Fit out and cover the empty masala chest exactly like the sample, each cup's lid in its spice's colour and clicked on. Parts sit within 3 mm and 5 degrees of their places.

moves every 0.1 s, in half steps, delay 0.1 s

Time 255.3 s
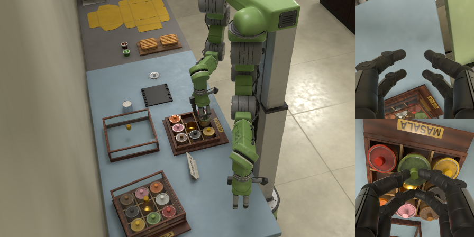C544 R506830583501600500544500410008t518487645i518512645m482504643r482495643e526787655 L537814455499600500490500401028t519522647i518478647m482479647r482521647e546767530

R500530502
R500520502t501522489i500466480m500474484r500526484
R502510502t500508497i500487495m500491496r500510496
R502506504t500499500i500500501m500501500r500500501
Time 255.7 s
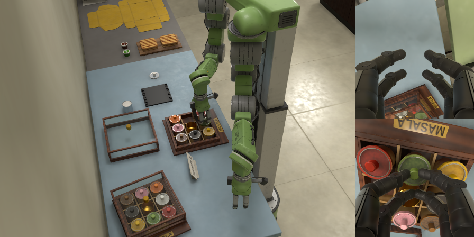C544 R506835583501600500544499410009t518487646i518512646m482504643r482495643e527788655 L537814455499600500490500401028t519522647i518478647m482479647r482521647e546767530

Ri500501500r500499500
Rt500499499i500501499m500501499r500499499
Rt500498499i500502499m500501499r500498499
R500498502t500494500i500505500m500507501r500493500
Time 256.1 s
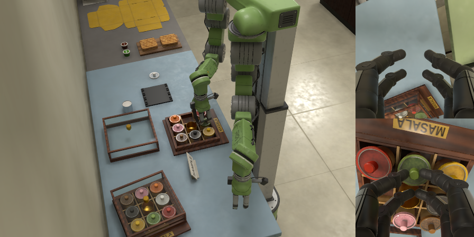C544 R506835583501600499544499410014t518485646i518515646m482507643r482492644e527789656 L537814455499600500490500401028t519522647i518478647m482479647r482521647e546767530

R500496502t500493501i500507500m500511502r500490502
R500496502t500496501i500506501m500511503r500489502
Rm500508502r500492502
R500498502m500505501
